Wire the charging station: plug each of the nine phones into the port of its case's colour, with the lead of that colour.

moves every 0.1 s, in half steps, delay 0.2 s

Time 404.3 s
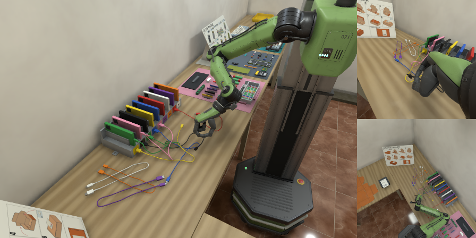C539 R524672430495592461400495499000t518538606i520548607m507545563r490543556e545618523

R536534525505488492500
R530536527505492492500
R523538530507496491500
R519538534507498493500
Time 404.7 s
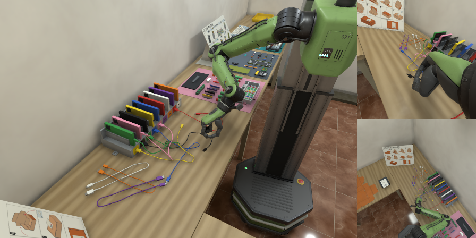C539 R530677434503594465400499490000t518538606i520548607m507545563r490543556e548617527

R515538537509500493500
R511536539510500495500
R508536542510498495500
R508534542510498497500
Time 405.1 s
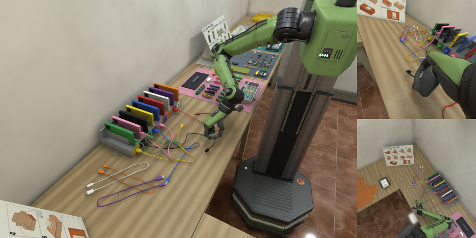C539 R534686443508595471401505489000t518538606i520548607m507545563r490543556e552618531

R505530540510500497500
R505526536508500497500
R505520530506500497500
R504516524506500497500
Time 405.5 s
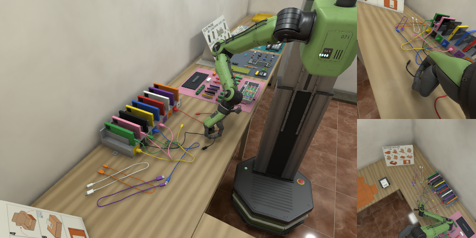C539 R535692450510597477401508489000t518538606i520548607m507545563r490543556e553616534

R501508514
hold
R500500500
hold
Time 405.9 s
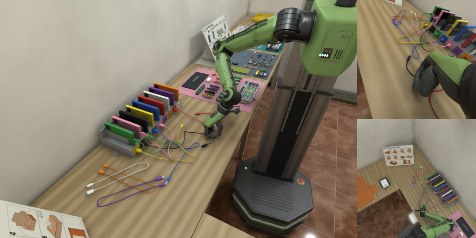C539 R536694454512597480401509489000t518538606i520548607m507545563r490543556e553615535

hold
hold
hold
hold
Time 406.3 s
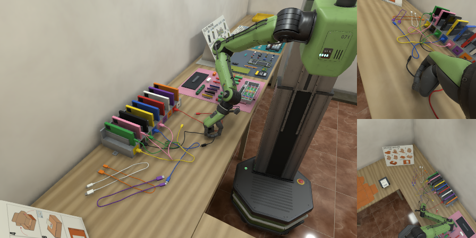C539 R536694454511597480401509489000t518538606i520548607m507545563r490543556e553615535

R502500500500498500500
R508500499502492500500
R514502501502486500500
R520502500502480500500
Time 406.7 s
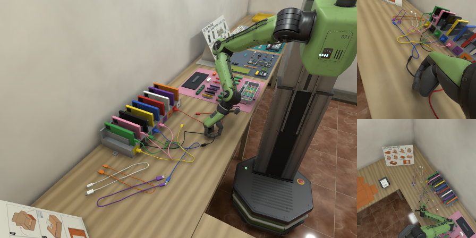C539 R536694454512597480401510488000t518538606i520548607m507545563r490543556e553615535

R524502502504476500500
R527502506504476500500
R529502514504480498500
R526502524506490495500
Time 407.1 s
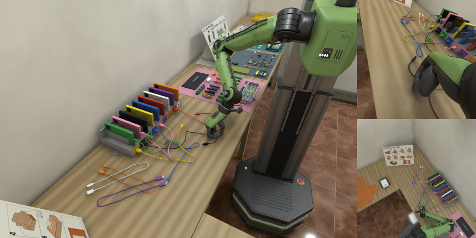C539 R540695455515598485404510474000t518538606i520548607m507545563r490543556e554613537

R523500530508502495500
R515500535508514495500
R507500536508520497500
R501500534506522497500
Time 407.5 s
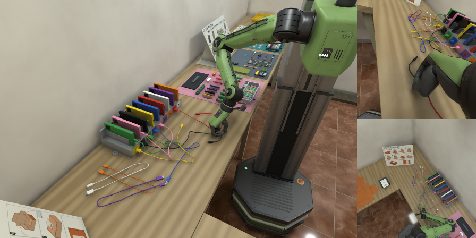C539 R545695460518598489406514470000t518538606i520548607m507545563r490543556e554610539

R499500530504522500500
R496500524504520500500
R498500518502516500500
R499500510
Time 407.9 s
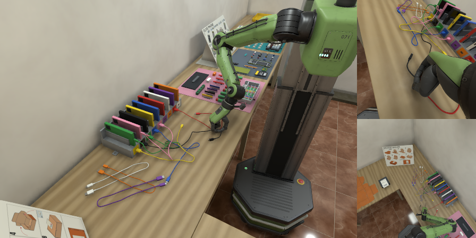C539 R545695466517598490402516486000t518538606i520548607m507545563r490543556e553608540

hold
hold
hold
hold
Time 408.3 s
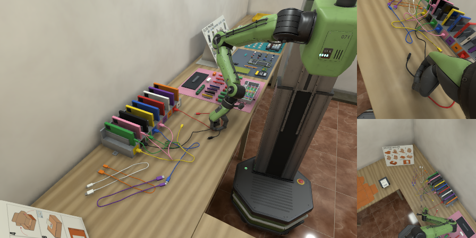C539 R545695468517598490402516491000t518538606i520548607m507545563r490543556e553608540

hold
Rt500505497i501496496m500500501r500500501
Rt500498501i499506500m500500502r500499505
Rt499491501i498516501m500499506r500498508
